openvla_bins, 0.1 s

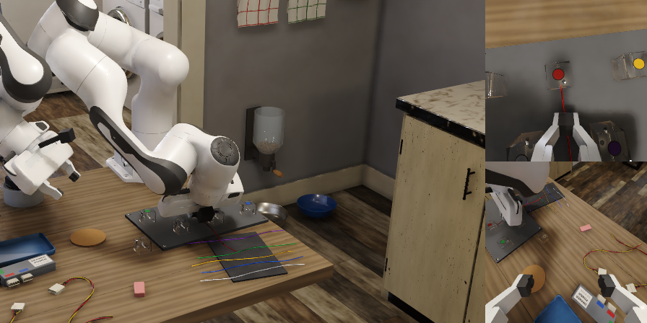R -382 49 1742, 72 68 13, -19 38 -91, 80. L -120 125 1985, -29 53 80, 90 -14 42, 0. Camera 1823, 4 -92 -40

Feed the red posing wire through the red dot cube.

128 128 128 128 128 128 255 127 127 129 128 128 128 5
